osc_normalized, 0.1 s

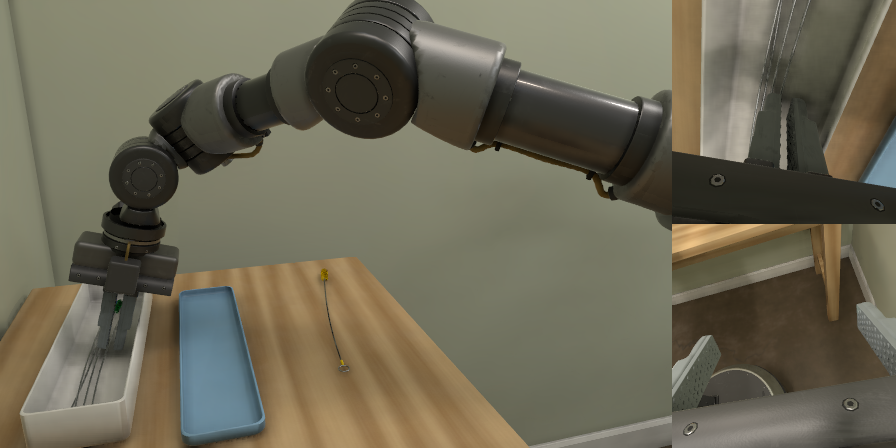R 454 -24 232, -2 82 -57, 100 0 -5, 110. L 418 843 26, 1 27 -96, -3 -96 -27, 7. Camera -212 743 349, 92 -26 -30, -28 -96 0

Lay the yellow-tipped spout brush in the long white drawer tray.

[0.000, 0.000, 0.000, 0.000, 0.000, 0.000, -1.00, -0.001, -0.027, 0.106, 0.004, -0.008, -0.007, 0.84]
